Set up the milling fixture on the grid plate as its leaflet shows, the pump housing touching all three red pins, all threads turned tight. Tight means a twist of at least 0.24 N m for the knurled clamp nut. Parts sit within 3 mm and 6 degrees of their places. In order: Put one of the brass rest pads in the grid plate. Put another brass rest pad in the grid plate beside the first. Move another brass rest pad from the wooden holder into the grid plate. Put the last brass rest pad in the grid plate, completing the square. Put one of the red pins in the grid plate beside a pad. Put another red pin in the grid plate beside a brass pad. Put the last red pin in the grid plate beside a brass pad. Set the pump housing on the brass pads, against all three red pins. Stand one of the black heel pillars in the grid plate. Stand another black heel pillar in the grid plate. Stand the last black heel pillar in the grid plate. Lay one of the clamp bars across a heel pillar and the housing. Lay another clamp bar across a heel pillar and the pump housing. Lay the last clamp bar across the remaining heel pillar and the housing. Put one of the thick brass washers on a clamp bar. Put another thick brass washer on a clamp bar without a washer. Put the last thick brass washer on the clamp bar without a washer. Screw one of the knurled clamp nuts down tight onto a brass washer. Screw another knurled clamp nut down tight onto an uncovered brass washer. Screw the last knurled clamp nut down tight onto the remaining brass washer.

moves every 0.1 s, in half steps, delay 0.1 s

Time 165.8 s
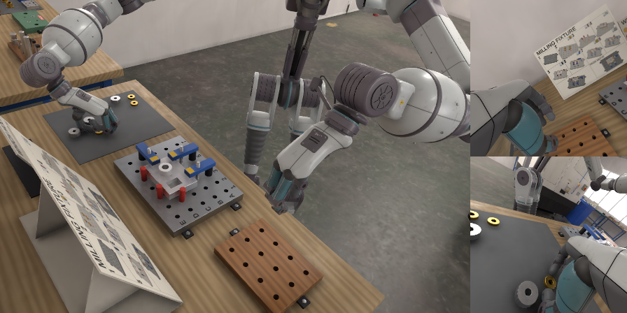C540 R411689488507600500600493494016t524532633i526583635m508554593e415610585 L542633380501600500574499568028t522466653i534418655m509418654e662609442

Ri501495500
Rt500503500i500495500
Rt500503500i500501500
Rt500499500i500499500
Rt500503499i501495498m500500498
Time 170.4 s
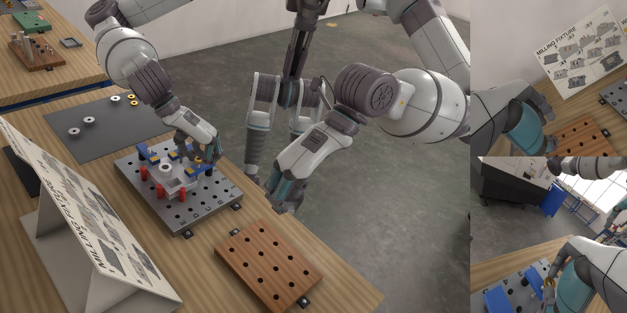C540 R494666438506600498594494467009t524537633i526576636m509556579e412619542 L542633380501600500573499568028t522466653i534418655m509418654e662609441

R500510500
R500510500
R500506500
hold
hold
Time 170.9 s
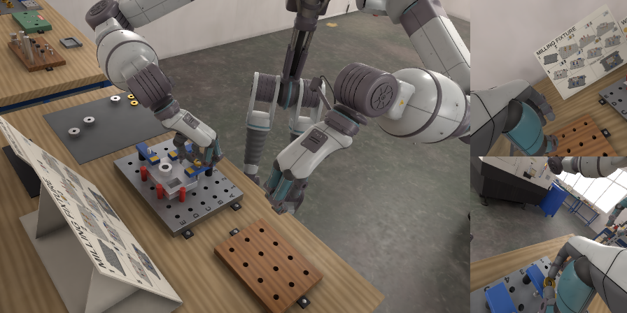C540 R494668438506600498594494467009t524537633i526576636m509556579e413620543 L542633380501600500574499568028t522466653i534418655m509418654e662610441

R500506500
R500512500
R500514500
R500510500t501510496i502490495
R500506500t501503499i501496499
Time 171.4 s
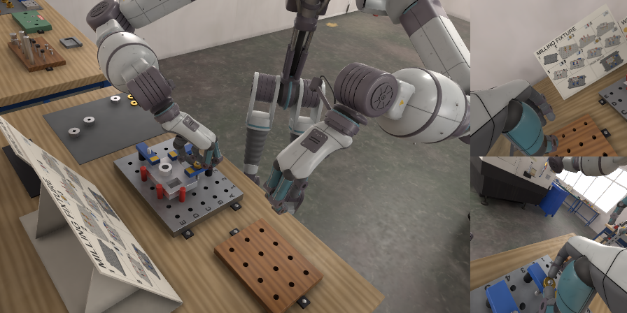C540 R494670438506600498594494467009t524537633i526576636m509556579e413621543 L542633380501600500574499568028t522466653i534418655m509418654e662610441

Rt500499500i500501500
hold
Rt500499500i500501500
Rt500499500i500501500
Rt500496500i500503500
Rt500492501i499509499m500499504
Rt500493500m500500507
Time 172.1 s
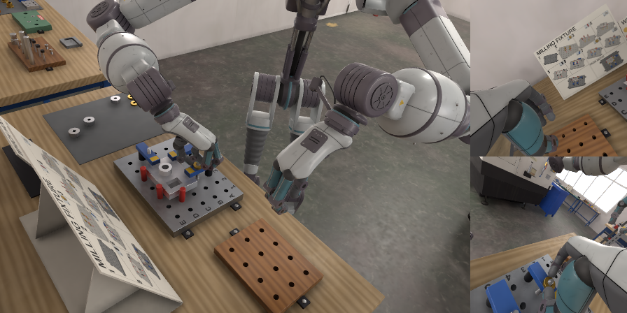C540 R494671438506600498594494467012t524534633i526578636m509556579e413621543 L542633380501600500574499568028t522466653i534418655m509418654e662610441

Rt500498500m499500507
R500496500m499500507
R499476503m500499506
R496454506t500501500m500499505
R482456527502502499500
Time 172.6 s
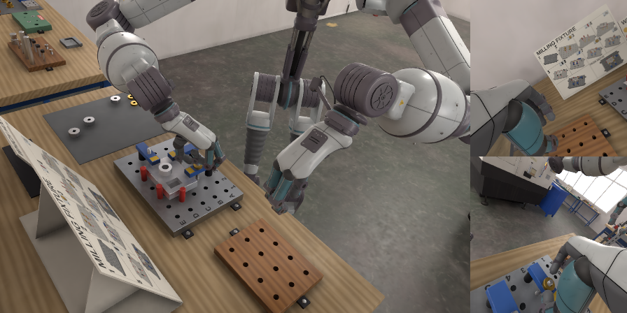C540 R494669438506600498594494467021t524529633i526586635m508555589e413620543 L542633380501600500574499568028t522466653i534418655m509418654e662610441

R466468550m500500502e473448553
R459480562500502500500e491478578
R458492565500502500500e517520590
R458506565e537550595
R454510569500504500500e556562602
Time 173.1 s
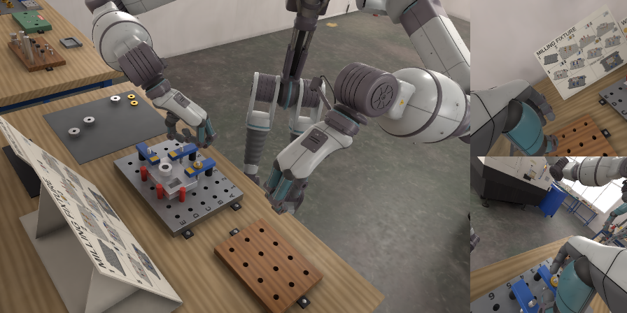C540 R486661450506600498593493465020t524530633i525587635m509554593e410614558 L542633380501600500574499568028t522466653i534418655m509418654e662609441

R445514580501506502500e556544615
R439518590e545514620
R438514592503504501500
R438516592503506501500
R440518591
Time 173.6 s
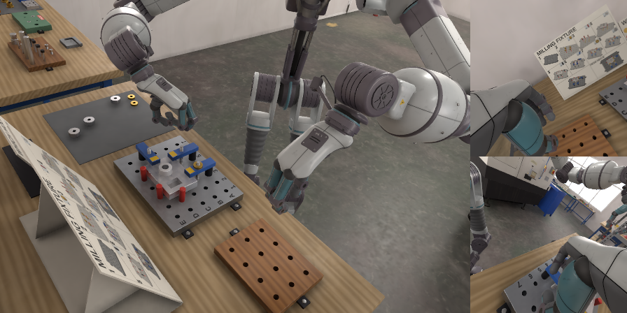C540 R471664472507600497592492461020t524530633i525587635m509554593e424623589 L542632380501600500574499568028t522466653i534418655m509418654e662609441

R439518590503504501500
R439516590503506501500
R438516592501506502500
R438518592501506502500
R438518592503506501500
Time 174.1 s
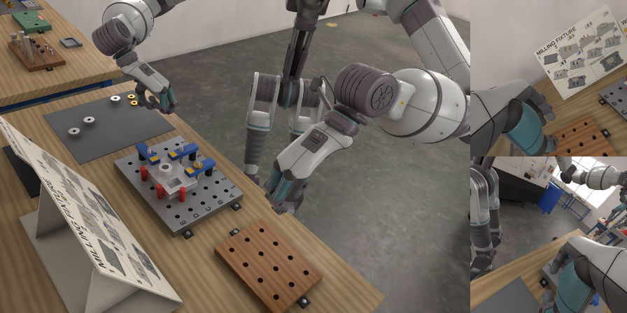C540 R455668497507600496590492457020t524530633i525587635m509554593e440619616 L542633380501600500574499568028t522466653i534418655m509418654e662609441

R438518592503504501500
R438518592503504501500e553484554
R437518590503506501500e567514541
R438520592e563516534
R440522591500504500500
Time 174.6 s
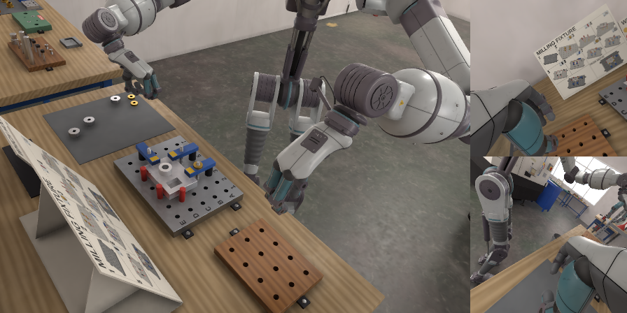C540 R439672522506600496588493452020t524530633i525587635m509554593e456617632 L542633380501600500574499568028t522466653i534418655m509418654e662610441

R444532585502504499500
R452540570503504501500
R466546550503504501500
R483548528
R494536510
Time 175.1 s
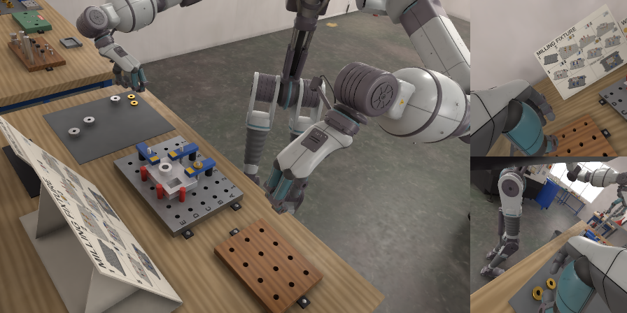C540 R425680542507600496586492449020t524530633i525587635m509554593e465616638 L542632380501600500574499568028t522466653i534418655m509418654e662609441

R498518501
hold
hold
hold
R502508499
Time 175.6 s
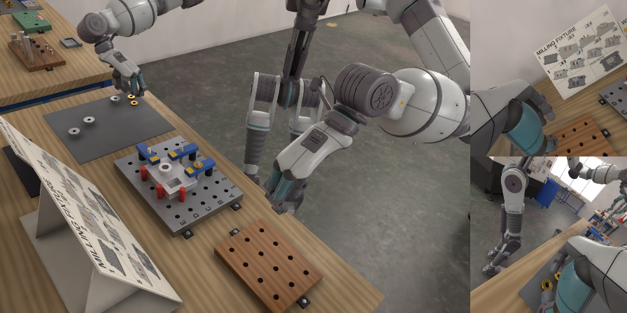C540 R425685543506600496586493449020t524530633i525587635m509554593e466617638 L542633380501600500574499568028t522466653i534418655m509418654e662609441

R504516498501502502500
R504518498
R502514499
R500510500
R500506500
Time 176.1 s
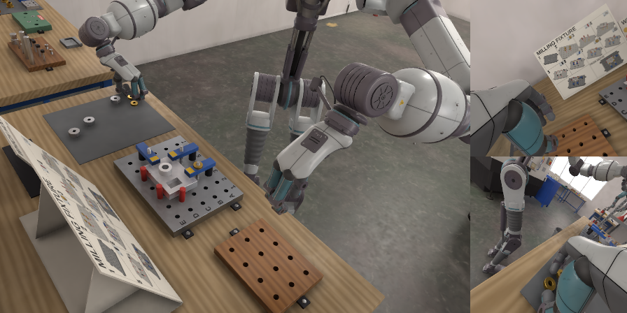C540 R425689543506600497585493448020t524530633i525587635m509554593e467619637 L542633380501600500574499568028t522466653i534418655m509418654e662609441

R500504500
Rt500503500i500497500
Rt500505500i500495500
hold
Ri500495500
Ri500495500
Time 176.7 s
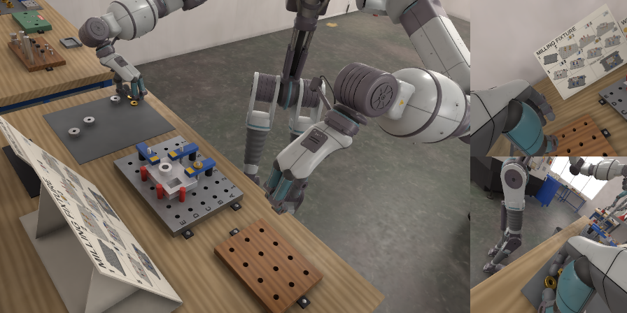C540 R425689543505600497585494448015t524533633i526582635m509554593e467619637 L542633380501600500574499568028t522466653i534418655m509418654e662609441

hold
Rt500503500i501495500
Rt500503500i500495500
Rt500501501i500501500
Rt501504499i501496498m500500498
Rt501509497i502491496m500499496
Rt501513495i502487494
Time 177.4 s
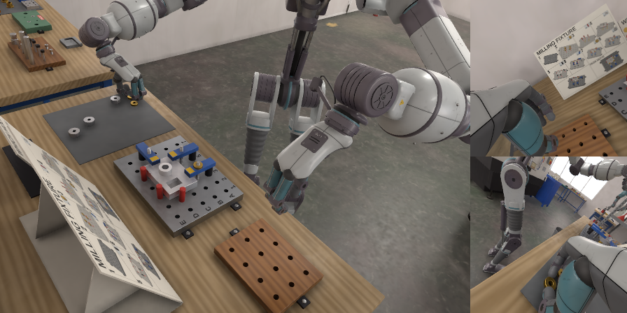C540 R425689543505600497585494448010t524535633i526577635m509554593e467619637 L542633380501600500574499568028t522466653i534418655m509418654e662609441

Rm500500496
Rt501514495i502486494m500500496
Rm500500496
Rm500500496
Rm500500496
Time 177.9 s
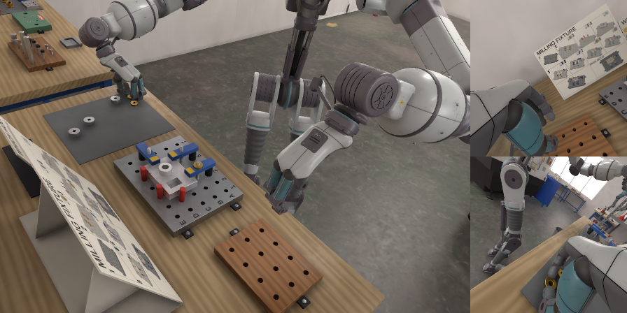C540 R425689543505600497585494448008t524536633i526576635m509554587e467619637 L542633380501600500574499568028t522466653i534418655m509418654e662609441

R500502500
R500496500m500500496
R500488500
R500478500
R509466487t502514494m500502499
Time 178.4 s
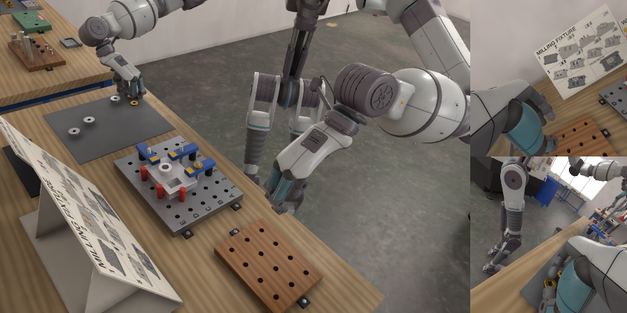C540 R425688543505600497585494448008t524536633i526576636m509554580e467618637 L542633380501600500573499568028t522466653i534418655m509418654e662609441

R523454464
R536450442
R547456426
R553466417
R556472413
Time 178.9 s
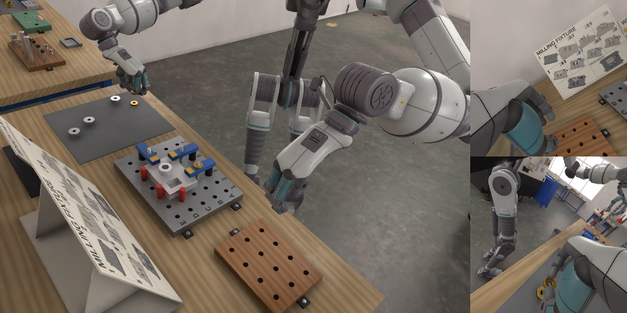C540 R431678534505600497585494448009t524536633i526575636m509556579e463618635 L542632380501600500574499568028t522466653i534418655m509418654e662609441

R555476411
R556478413
R557478412
R557478412
R557478410
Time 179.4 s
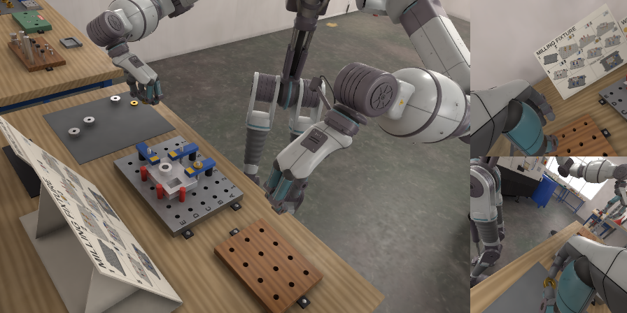C540 R447670508505600498585494448009t524536633i526575636m509556579e453624624 L542633380501600500574499568028t522466653i534418655m509418654e662609441

R555478411
R555478411
R556478413
R556478413
R557478410
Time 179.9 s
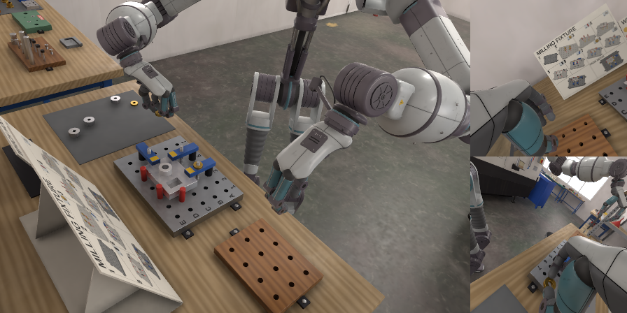C540 R461664484505600498585495448009t524536633i526575636m509556579e439629605 L542633380501600500573499568028t522466653i534418655m509418654e662609441

R557480410e460518404
R555484411e465518401
R551492417e472514405
R545506427e482514417
R534516446
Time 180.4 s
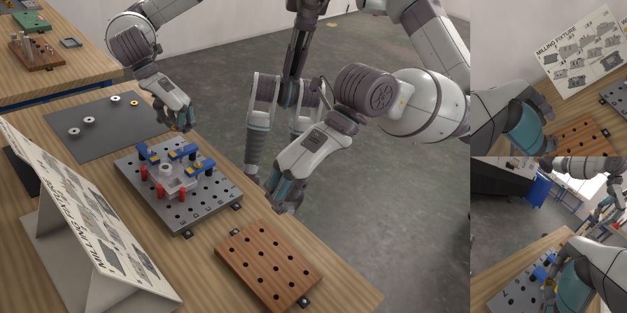C540 R476660461505600498585495448009t524536633i526575636m509556579e427632578 L542633380501600500573499568028t522466653i534418655m509418654e662610441

R517530472
R506528490
R502516499
R500504500
hold
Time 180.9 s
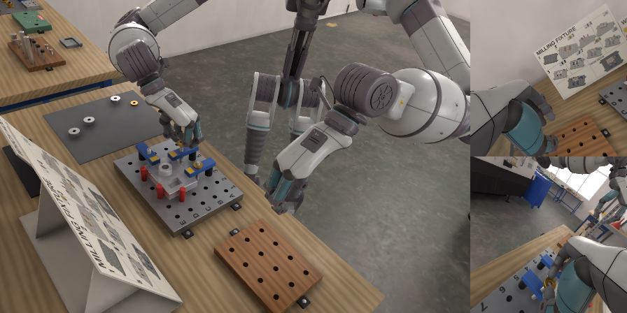C540 R481665453505600497585494448009t524536633i526575636m509556579e427635571 L542632380501600500574499568028t522466653i534418655m509418654e662609441

hold
R499504498498500501500
R499506498
R500508500
R500508500
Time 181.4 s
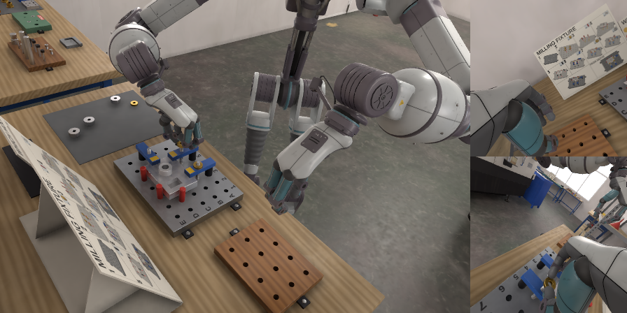C540 R481666453505600496585494448009t524536633i526575636m509556579e427635571 L542633380501600500574499568028t522466653i534418655m509418654e662609441

R500510500
R500510500
hold
hold
hold
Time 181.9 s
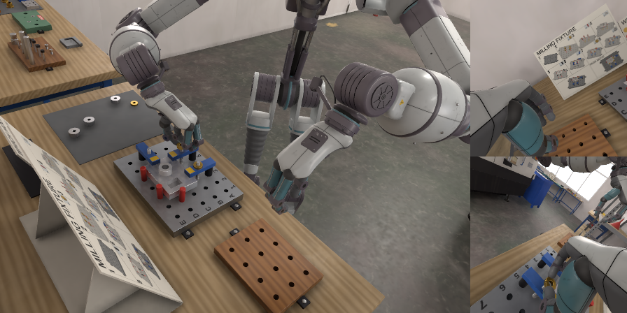C540 R481667453505600496585494448009t524536633i526576636m509556579e428636571 L542633380501600500574499568028t522466653i534418655m509418654e662609441

hold
R500498500
R500492500
hold
R500496500
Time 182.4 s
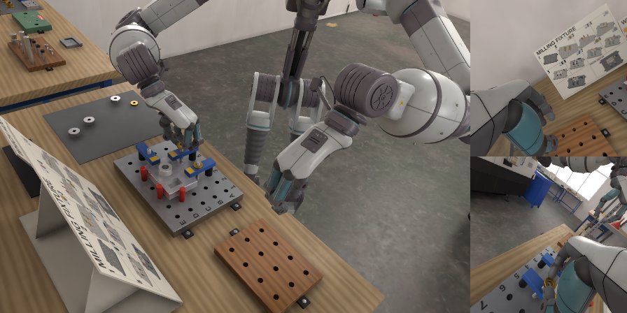C540 R481666453505600496585494448009t524536633i526576636m509556579e427635571 L542633380501600500574499568028t522466653i534418655m509418654e662610441

hold
hold
R501502502503500501500
R503504501504502500500
R503504501
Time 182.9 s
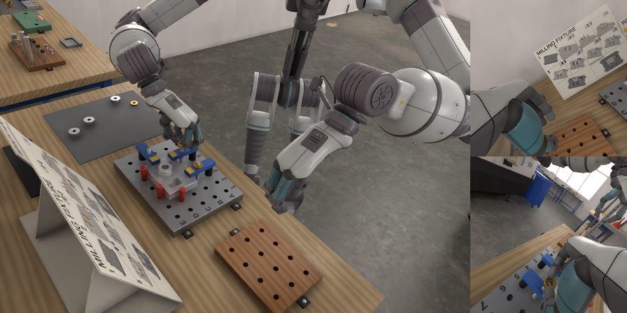C540 R481666453505600497585495448009t524536633i526576636m509556579e427635571 L542632380501600500574499568028t522466653i534418655m509418654e662609441

R501506502503500501500
R501508502
R500510500
hold
hold
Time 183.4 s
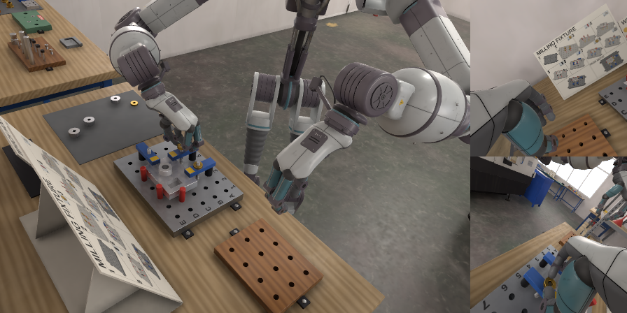C540 R481668453504600499585496448009t524536633i526575636m509556579e427635570 L542633380501600500574499568028t522466653i534418655m509418654e662609441

hold
hold
hold
R500506500
R500512500
R500514500
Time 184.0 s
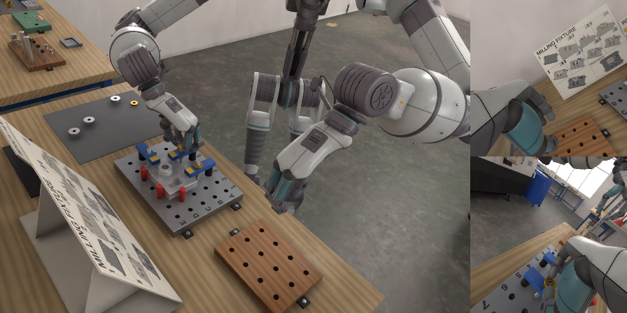C540 R481669453504600499585495448009t524536633i526575636m509556579e427635571 L542632380501600500574499568028t522466653i534418655m509418654e662609441

R500512500t501511496i502490495
Rt501504499i501496499
Rt500499500i500501500
hold
Rt500499500
Rt500499500i500501500
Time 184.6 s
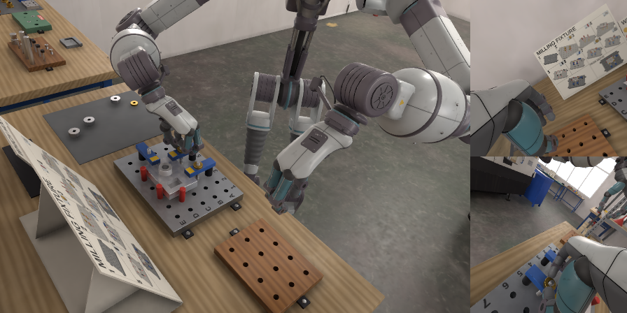C540 R481671453504600499585496448011t524535634i526577636m509556579e428636571 L542633380501600500574499568028t522466653i534418655m509418654e662609441

Rt500496500i499503500
Rt500493500i499509500m500499504
Rt500493500i499509499m500500507
Rt500496500i499506499m500500507
R500496500t500500499m500500507
R501476502500502500500t500502500m500499506
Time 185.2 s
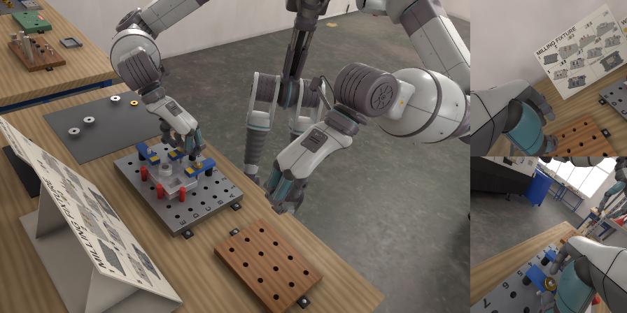C540 R481671453504600499585496448023t524527633i525586635m509556585e428636571 L542633380501600500574499568028t522466653i534418655m509418654e662609441

R496458506500506500500m500499505e497496508
R478456533500516500500t500502500m500499503e509494547
R461466561499524498500m500500502e528494593
R449486583499530498500e549496623
R443502590500536500500e570500635
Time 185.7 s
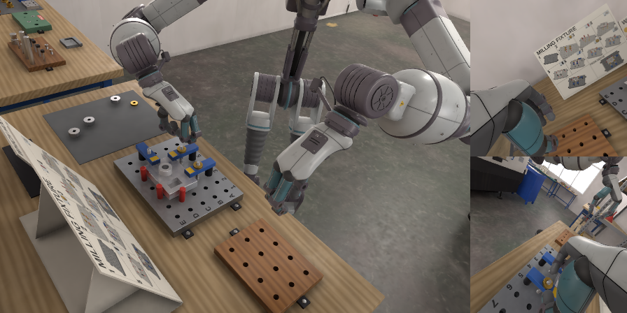C540 R477662460505600498579495439020t524530633i525587635m509554592e430634581 L542633380501600500574499568028t522466653i534418655m509418654e662609441

R443514590501538502500e584500633
R442518586501540502500
R442520586501542502500
R443520588501544502500
R443518588499544503500
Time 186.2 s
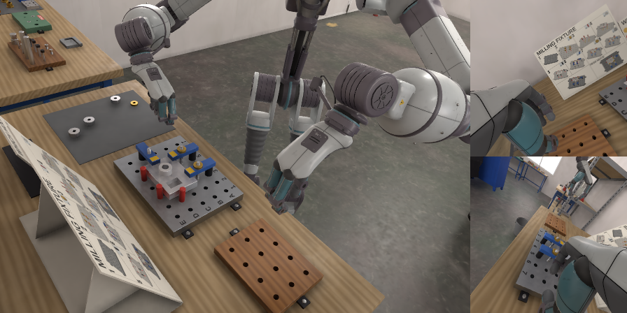C540 R461665483504600496552494415020t524530633i525587635m509555593e453634615 L542633380501600500574499568028t522466653i534418655m509418654e662609441

R441520589499546503500
R441520589500546500500e621490570
R443520588500544500500e619490558
R443520588501544502500
R443522588501544502500
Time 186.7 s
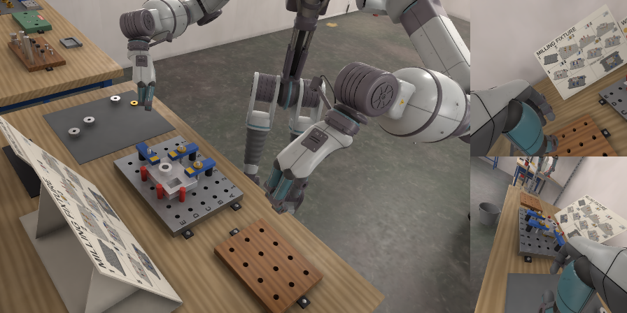C540 R446670507502600493514493401020t524530633i525587635m509555593e485630636 L542632380501600500574500568028t522466653i534418655m509418654e662609441

R444524585499540503500
R444530583499538503500
R451538573501536502500e578506505
R463544556501532502500e567514496
R478546533501526502500e540502500
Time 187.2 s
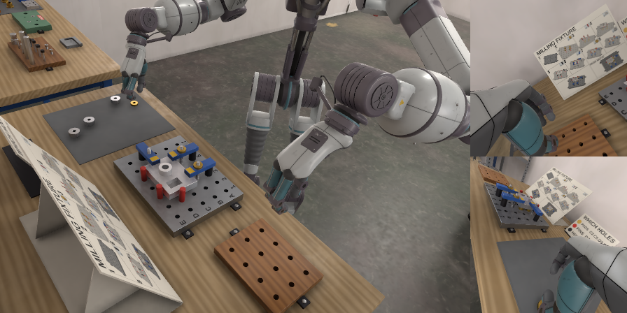C540 R432677529500600493477493403020t524530633i525587635m509555593e509628643 L542632380501600500574499568028t522466653i534418655m509418654e662610441

R491544513501518502500e514490506
R495528504e503490507
hold
hold
R502500499
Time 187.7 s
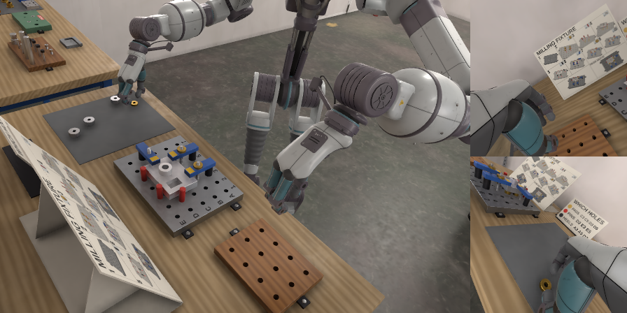C540 R429685534498600493464493407020t524530633i525587635m509555593e514627644 L542633380501600500574499568028t522466653i534418655m509418654e662610441

hold
hold
R501508497
R501518497500502500500
R502520499
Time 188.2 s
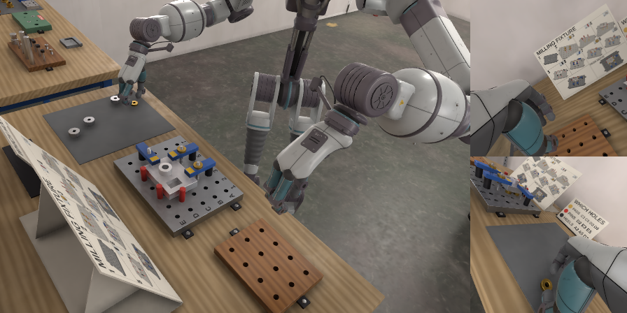C540 R429686534498600494464493407020t524530633i525587635m509555593e514627644 L542633380501600500574499568028t522466653i534418655m509418654e662610441

R502516499
R500510500
R498506501
Rt500501500i500498500
R500504500t500504501i501495500
R500504500
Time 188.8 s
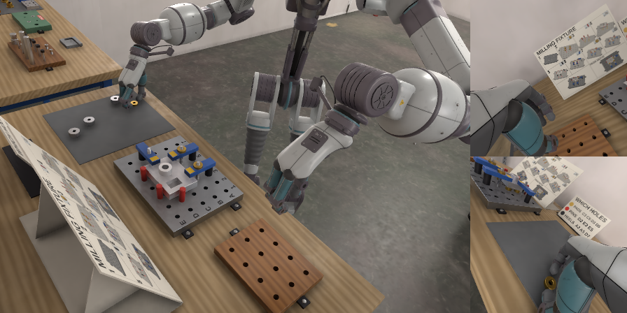C540 R429689533498600494464493407019t524530632i525586635m509555593e515629643 L542633380501600500574499568028t522466653i534418655m509418654e662610441

Rt500504501i501495500
R497504499500500500500i500495500
Rt500503500i500495500
Rt500503500i500495500
Rt500504500i500501500
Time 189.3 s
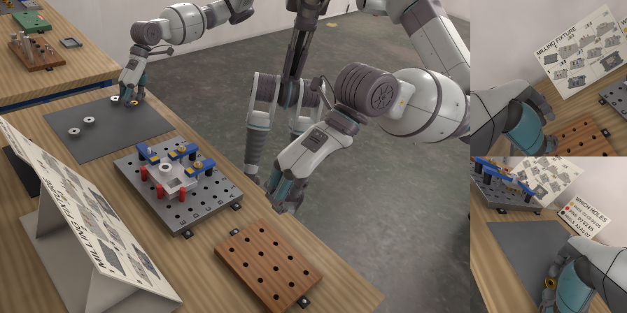C540 R429689534498600494464494407012t524533633i526578635m509555593e515629643 L542633380501600500574499568028t522466653i534418655m509418654e662610441

R500504500t500504500i500501500
Rt500502499i500497499
Rt501506498i502491497m500500496
Rt501511496i502487494
Rt501512495i502487494m500500496
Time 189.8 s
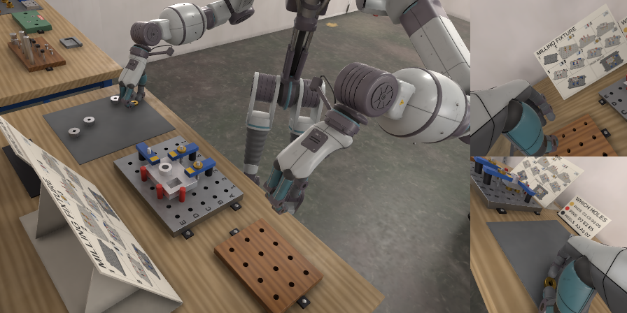C540 R429689534498600494464494407009t524536632i527576635m509555591e515629643 L542633380501600500573499568028t522466653i534418655m509418654e662610441

Rt501513495i502487494m500500496
Rm500500496
Rm500500496
Ri503486494m500500496
hold
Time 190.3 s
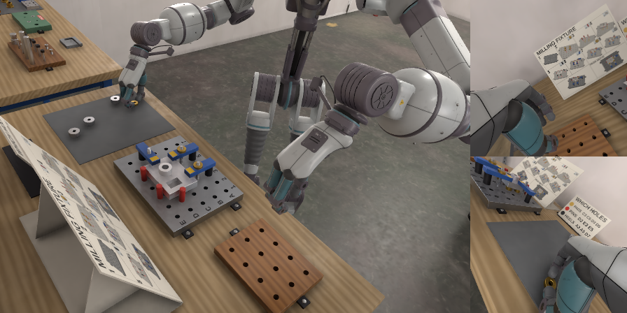C540 R429689534498600494464493407008t524536633i526576635m509555584e515629643 L542632380501600500574499568028t522466653i534418655m509418654e662610441

R500498500m500500496
R500492500
R499482498
R498470492t501513495m500501498
R495456462
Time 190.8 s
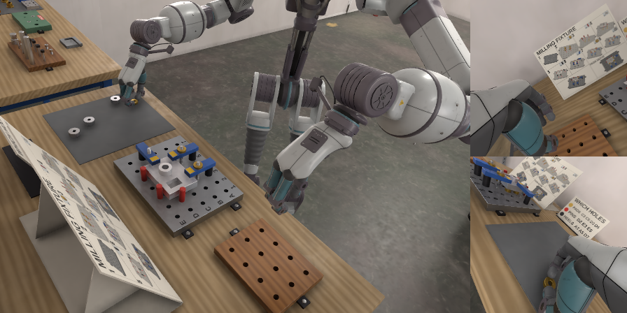C540 R429686533498600494463493407008t524536633i528576636m509555580e514628643 L542633380501600500573499568028t522466653i534418655m509418654e662610441

R492444428e443532474
R488448401e420552450
R487458386e410562435
R493466381e387536441
R503470383e384522445
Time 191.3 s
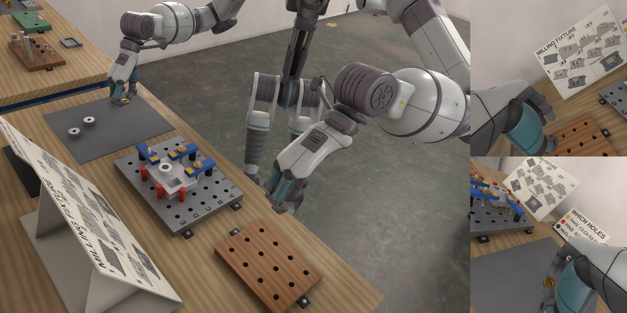C540 R426674510498600494463493407009t524536633i528575636m509556579e498637634 L542633380501600500573499568028t522466653i534418655m509418654e662609441

R513472389 Le500502500
R523470391
R533474395
R544468394
R554470400
